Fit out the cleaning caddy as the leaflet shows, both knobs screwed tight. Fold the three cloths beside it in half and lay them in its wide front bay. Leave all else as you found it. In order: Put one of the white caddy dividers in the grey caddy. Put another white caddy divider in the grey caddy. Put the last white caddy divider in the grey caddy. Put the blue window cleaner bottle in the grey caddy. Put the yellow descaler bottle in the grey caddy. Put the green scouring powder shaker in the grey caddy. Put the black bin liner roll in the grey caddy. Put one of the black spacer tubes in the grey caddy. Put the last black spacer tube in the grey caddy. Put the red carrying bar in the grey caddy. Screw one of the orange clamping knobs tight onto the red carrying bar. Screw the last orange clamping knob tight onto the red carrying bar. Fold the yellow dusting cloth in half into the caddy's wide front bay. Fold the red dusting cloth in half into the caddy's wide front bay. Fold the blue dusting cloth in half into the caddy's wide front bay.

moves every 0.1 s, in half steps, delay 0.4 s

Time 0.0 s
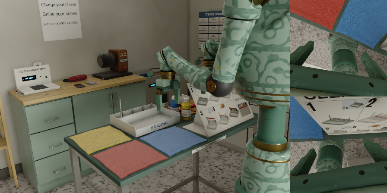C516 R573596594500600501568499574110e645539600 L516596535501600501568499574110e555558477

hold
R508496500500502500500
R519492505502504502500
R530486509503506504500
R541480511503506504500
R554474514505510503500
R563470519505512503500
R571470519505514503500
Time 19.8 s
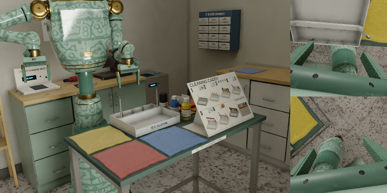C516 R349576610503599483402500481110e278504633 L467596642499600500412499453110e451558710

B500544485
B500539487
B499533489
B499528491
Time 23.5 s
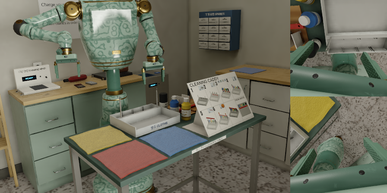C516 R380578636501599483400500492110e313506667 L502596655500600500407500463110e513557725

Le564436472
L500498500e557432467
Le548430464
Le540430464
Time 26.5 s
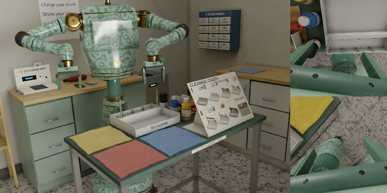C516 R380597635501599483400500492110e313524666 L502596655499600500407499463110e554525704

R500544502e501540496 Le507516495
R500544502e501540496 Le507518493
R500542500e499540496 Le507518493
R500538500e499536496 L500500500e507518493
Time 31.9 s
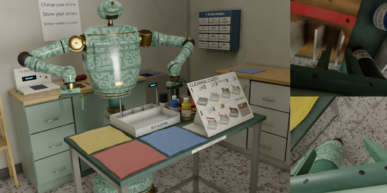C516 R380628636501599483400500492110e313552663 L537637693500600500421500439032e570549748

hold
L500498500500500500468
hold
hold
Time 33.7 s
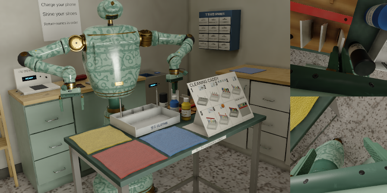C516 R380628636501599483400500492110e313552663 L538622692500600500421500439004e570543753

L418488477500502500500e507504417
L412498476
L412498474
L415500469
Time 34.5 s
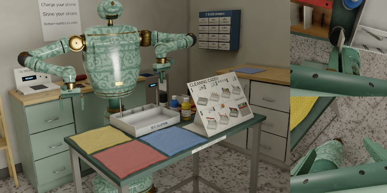C516 R380628636501599483400500492110e313552663 L515605687501600500420501440004e571542732

L447504457
L458512463
L470522469
L481526477
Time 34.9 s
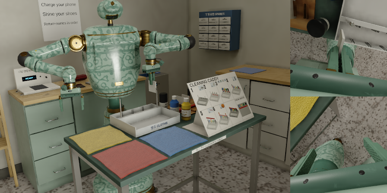C516 R380628636501599483400500492110e313552663 L498605679501600501420501440004e564542709

L488526482
L493520487
L495514493
L497506496
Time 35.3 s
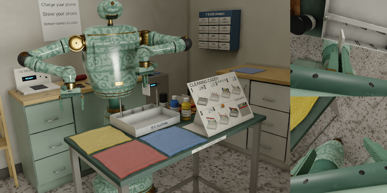C516 R380628636501599483400500492110e313552663 L489607671500600500420500440004e556544697

hold
hold
hold
hold
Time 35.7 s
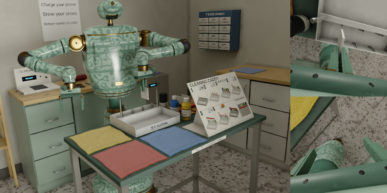C516 R380628636501599483400500492110e313552663 L487612668500600500420500440004e554548695

L502510500
L502520500
L502530500
L502536502
L504536499
L504532499
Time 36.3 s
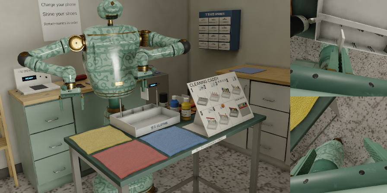C516 R380628636501599483400500492110e313552663 L487613667500600500420500440004e554549695

L502524500
L500516500
hold
hold
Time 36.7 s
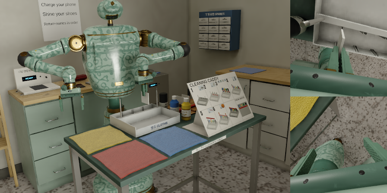C516 R380628636501599483400500492110e313552663 L488620667500600500420500440004e553553696

hold
hold
L500500502
L500504502
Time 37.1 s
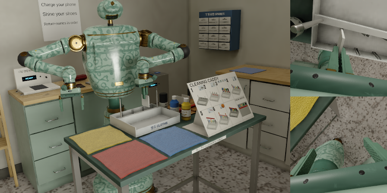C516 R380628636501599483400500492110e313552663 L488624667500600500420500440004e553556696

L500508500
L500512500
L500512500
L500512502
L500510502
L500510500
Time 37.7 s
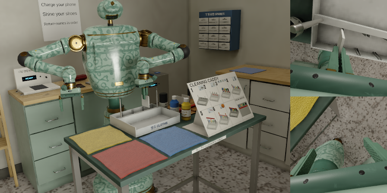C516 R380628636501599483400500492110e313552663 L488625667500600500420500440004e553557697

L500510500
L500510500
L500512502e497514505
L500512502e497514505
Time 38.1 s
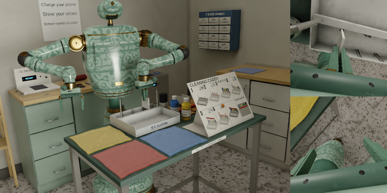C516 R380628636501599483400500492110e313552663 L488627667500600500420500440004e553558697

L500510500e496512503
L500510500
L500512500
L500512500
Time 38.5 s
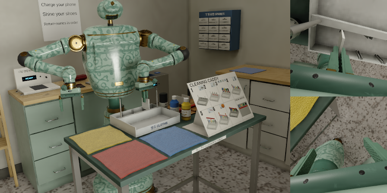C516 R380628636501599483400500492110e313552663 L488630667500600500420500440004e552560697

L500510500
L500510502
L500510502
L500510502
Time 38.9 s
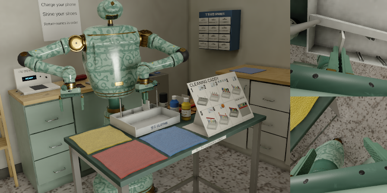C516 R380628636501599483400500492110e313552663 L488633667500600500420500440004e552563698

L500510500
L500512500
L500512500
L500510502
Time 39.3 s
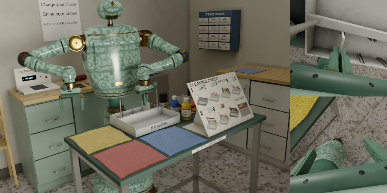C516 R380628636501599483400500492110e313552663 L488635667500600500420500440004e552564699

L500510502
L500512502
L500512502
L500500500
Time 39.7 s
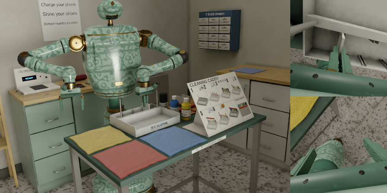C516 R380628636501599483400500492110e313552663 L488637667500600500420500440004e551565699

hold
hold
L500500502
hold
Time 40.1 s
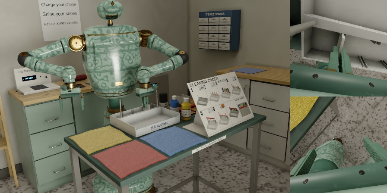C516 R380628636501598483400500492110e313552663 L488639667499600500420500440004e551566699

hold
hold
L500502502
L500504502
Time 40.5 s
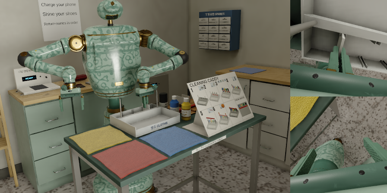C516 R380628636501599483400500492110e313552663 L488639667500600500420500440004e551566699

L500506500
hold
L500506502500500498500
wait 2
L500500500500500500500
hold
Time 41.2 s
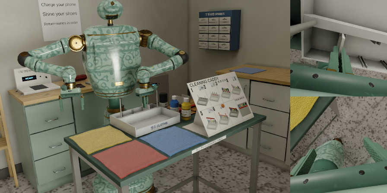C516 R380628636501599483400500492110e313552663 L488639667500600500420500440004e551566699

hold
hold
L500500500500500500528
hold
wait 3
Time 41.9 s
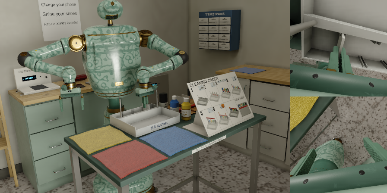C516 R380628636501599483400500492110e313552663 L488639667500600501420500440005e551566699

hold
L500488502
L500476502
L500458500
L500442502498500498500
L505428503
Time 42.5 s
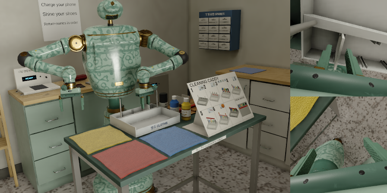C516 R380628636501599483400500492110e313552663 L488639667500600501420500440032e551566699

L512422510500498500500
L533440526
L555464545
L572484556
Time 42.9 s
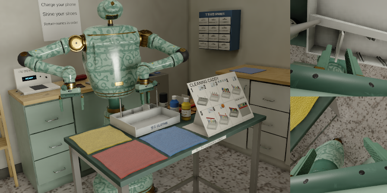C516 R380628636501599483400500492110e313552663 L488631667500600500420500440032e552561698

L576496559
L574502559
L576502557502502498500
L579502552
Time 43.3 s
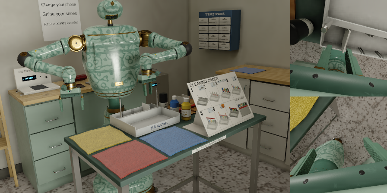C516 R380628635502599483400500492110e313552663 L494618672500600499420500439032e559552704

L580502548
L583504543
L585506539
L584506537
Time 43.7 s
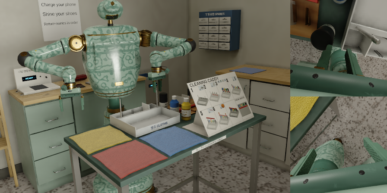C516 R380628636502599483400500492110e313552663 L510618684500600499420500440032e568549726

L584508535500498500500
L580516534
L569528530
L546544518
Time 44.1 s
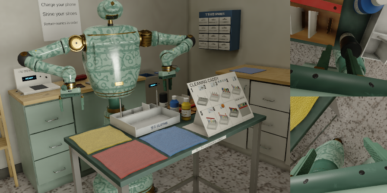C516 R380628636502599483400500492110e313552663 L528619693500600499420500440032e571544748

L522556508
L507558503
L502550500
L500542500
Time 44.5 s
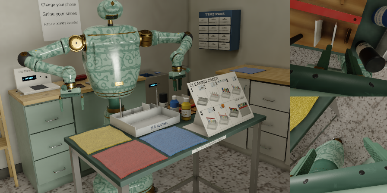C516 R380628636501599483400500492110e313552663 L544623699500600499420499439032e569540762

L500532500500500500500
L500522500
L500514500
L498506500
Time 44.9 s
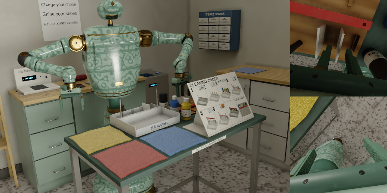C516 R380628636501599483400500492110e313552663 L548634700500600499420500439032e569543760

L498502500
hold
hold
L500498500500500500468
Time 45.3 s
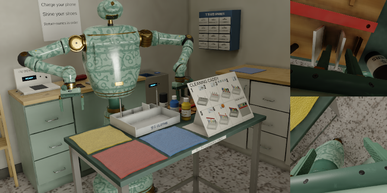C516 R380628636501599483400500492110e313552663 L548640700500600499421500439032e569545757

hold
hold
hold
hold
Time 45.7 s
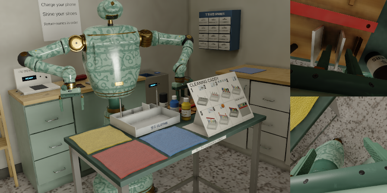C516 R380628636501599483400500492110e313552663 L547640700500600499420500439032e570545757

hold
L500486502
L500470500
L500454500
L500442500
L500430500
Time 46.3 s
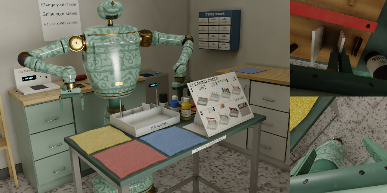C516 R380628636501599483400500492110e313552663 L547640700500600499420500439004e570545757

L500418500502500500500
L498414500
L491412498
L471424489
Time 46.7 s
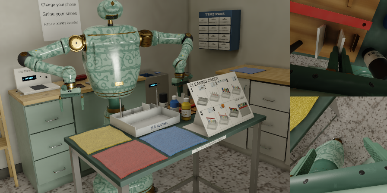C516 R380628636501599483400500492110e313552663 L547631700500600499420500439004e569542761

L452440481
L430464473
L418486466
L414498465500502502500e516518410
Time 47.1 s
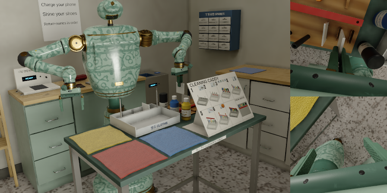C516 R380628636501599483400500492110e313552663 L547613700501600499420500439004e568537766

L412500466
L414500465
L412500466
L416500463
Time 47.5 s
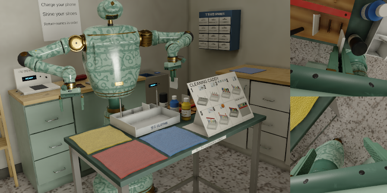C516 R380628636501599483400500492110e313552663 L534605695501600500420501439004e570540756

L419502460
L422502454
L425504449
L427506447
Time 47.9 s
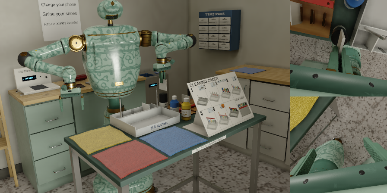C516 R380628636501599483400500492110e313552663 L515605688501600500420501440004e571543734

L430508444
L432510440
L433514437
L438516440
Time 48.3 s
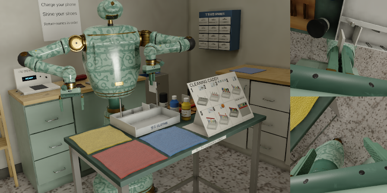C516 R380628636501599483400500492110e313552663 L499606679501600501420501440004e563546709

L443516446
L453524454e452528462
L462534462
L478542478
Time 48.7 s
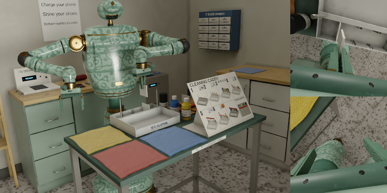C516 R380628636501599483400500492110e313552663 L484608666501600501420501440004e551547691

L492544489
L500540498
L502534502
L502524500
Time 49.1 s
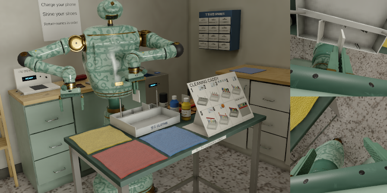C516 R380628636501599483400500492110e313552663 L473614657501600501420501440004e540552682

L502516500
hold
hold
hold
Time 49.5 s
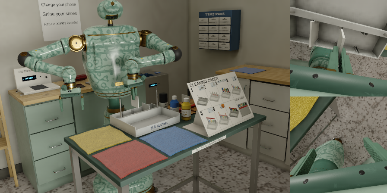C516 R380628636501599483400500492110e313552663 L472622655500600501420501440004e538558682

hold
L498500502
L498504502
L498510502498498500500
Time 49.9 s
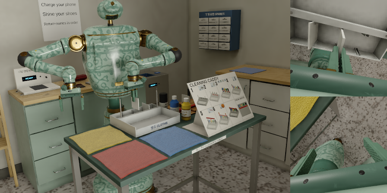C516 R380628636501599483400500492110e313552663 L472624655500600500420500440004e538560683

L500512502
L500510500
L500510500
L500512500
L500512502
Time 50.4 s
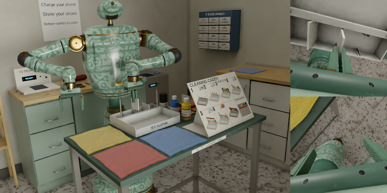C516 R380628636501599483400500492110e313552663 L472626656500600500420500439004e538560683

L500510502
L500510500
L500510500
L500512500
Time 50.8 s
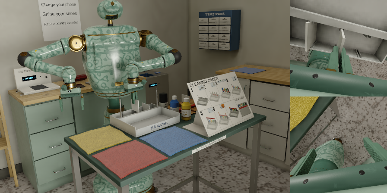C516 R380628636501599483400500492110e313552663 L472628655500600500420500439004e538562684

L500512500
L500512500
L498510500
L500510500
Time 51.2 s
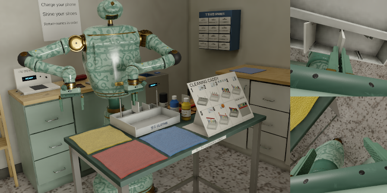C516 R380628636501599483400500492110e313552663 L472630656500600500420500439004e538564684

L500510500
L500510500
L500510500
L498512502
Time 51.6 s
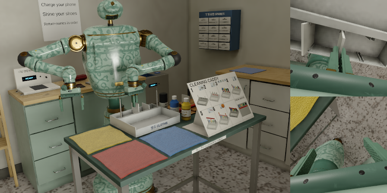C516 R380628636501599483400500492110e313552663 L472633656500600500420500439004e537565685

L498512502
L500510500
L500510500
L500512500
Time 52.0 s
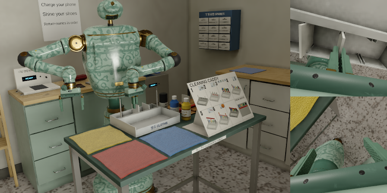C516 R380628636501599483400500492110e313552663 L472635655500600500420500439004e537567685

L500512500
L500510500
L500510500
L500500500
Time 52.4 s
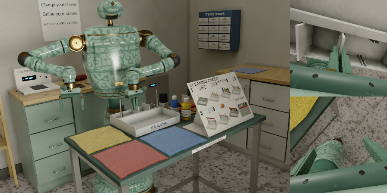C516 R380628636501599483400500492110e313552663 L472638656500600500420500439004e536568686

hold
hold
hold
hold
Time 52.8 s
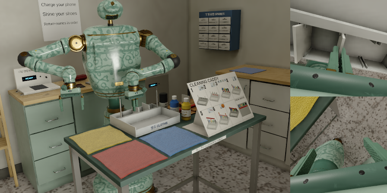C516 R380628636501598483400500492110e313552663 L472639656500600500420500440004e536569686

hold
L500500500500500500528
hold
hold
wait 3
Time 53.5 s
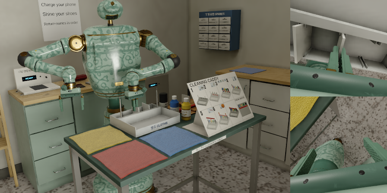C516 R380628636501599483400500492110e313552663 L472639656500600500420500440013e536569686

L500484502
L500468502
L500452500
L500440500
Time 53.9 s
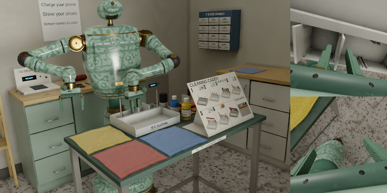C516 R380628636501599483400500492110e313552663 L472640655500600500420500440032e536570686

L503426504502500500500
L510420510
L534438528
L557462544
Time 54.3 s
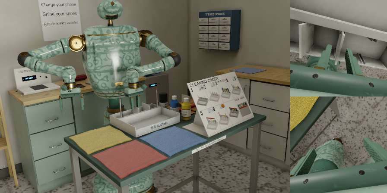C516 R380628636501599483400500492110e313552663 L472634656500600499420500440032e537566685

L572484556
L576496559e565498575
L576500559
L576502559
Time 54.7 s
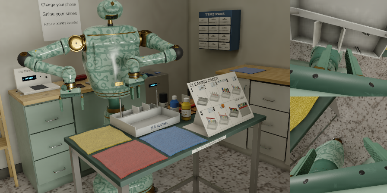C516 R380628635502599483400500492110e313552663 L475619658500600500420500440032e542555684

L576502559
L576502559
L578500559
L578500559
